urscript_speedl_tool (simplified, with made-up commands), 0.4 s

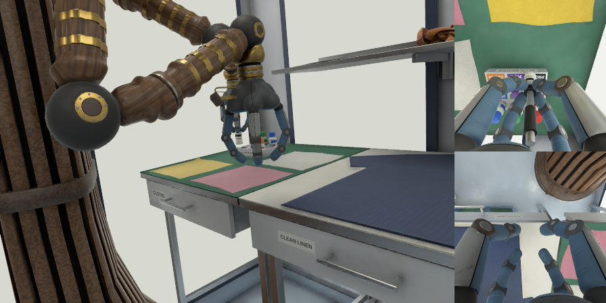R 58 154 796, 0 100 0, 9 0 100, 55, tips 0 -37 179, 37 0 179, 0 37 179, -37 0 179. L 30 158 1474, 0 100 -1, -99 0 10, 18, tips 0 18 179, 19 0 179, 0 -20 179, -20 0 179. Base. Camera 1083, -2 17 99, 99 11 0

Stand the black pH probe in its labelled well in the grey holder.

right: speedl(in_tool([0.000, 0.001, 0.000, 0.00, 0.00, 0.00]), a=5)
right: rq_move(184)
right: set_thumb([0.000, 0.000, 0.000])
right: set_index([0.000, 0.000, 0.000])
right: set_middle([0.000, 0.000, 0.000])
right: set_ring([0.000, 0.000, 0.000])
left: speedl(in_tool([-0.087, -0.037, 0.016, 0.00, 0.00, 0.00]), a=5)
left: rq_move(250)
left: set_thumb([0.000, -0.002, 0.000])
left: set_index([-0.003, 0.001, -0.003])
left: set_middle([0.000, 0.003, -0.003])
left: set_ring([0.005, 0.001, -0.002])
set_base([0.000, 0.000, 0.000])
